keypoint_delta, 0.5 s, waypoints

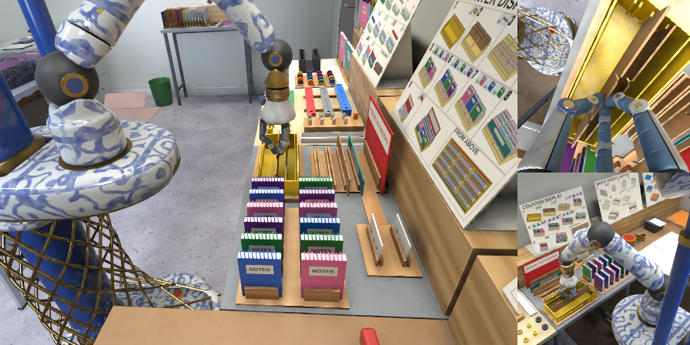R 27 441 780, -2 100 -1, 100 2 -9, 0, tips 0 -8 146, 6 5 145, -5 5 146. Base. Camera 507, -3 55 83, 100 6 0

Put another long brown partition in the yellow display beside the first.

R500518500475501503524501498t500522486i476485481m523484480
